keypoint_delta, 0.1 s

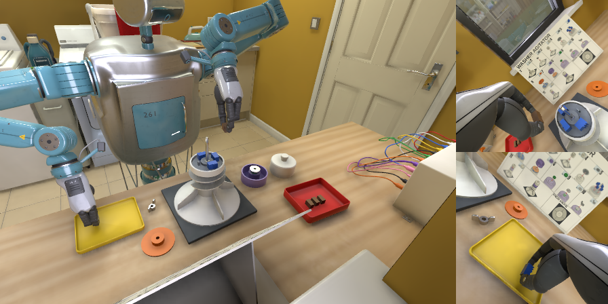R -339 507 418, -5 99 17, 50 17 -85, 10, tips 15 29 124, 15 65 125, 7 43 74. L 8 266 523, 0 100 0, -42 0 91, 9, tips 15 -30 124, 15 -63 125, 7 -45 63. Base. Camera 1328, 2 56 83, 100 -4 0

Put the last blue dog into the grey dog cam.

R500501500504501491494498509t501515496i502485496m500500497 L547524505504500493496500509t501485496i502516495m500500500 B500500500
